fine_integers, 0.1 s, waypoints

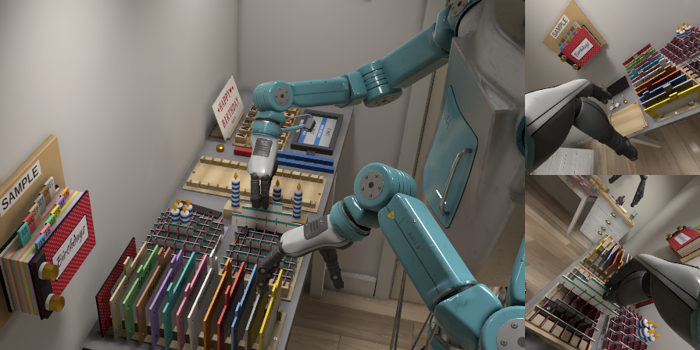R 448 -130 151, 1 9 -100, 28 96 9, 0, tips 15 41 125, 24 53 126, 7 54 125. L 390 230 267, 0 0 -100, -100 0 0, 96, tips 15 12 123, 21 -106 124, 4 -106 125. Base. Camera 480 1007 1016, -2 -82 -57, -100 0 3
44801,-12951,15080,-4409,-31050,-1479,0,1531,4112,12473,2389,5264,12562,671,5383,12520,39028,23000,26671,22219,-22209,-3,9600,1522,1199,12310,2118,-10567,12423,410,-10621,12529,0,0,0

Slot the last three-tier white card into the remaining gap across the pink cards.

44818,-12964,13944,-4407,-31002,-1713,0,1623,5185,12068,2296,4767,12364,631,4974,12356,39037,23001,26664,22219,-22208,-6,9600,1522,1199,12310,2118,-10567,12423,410,-10621,12529,13,62,1
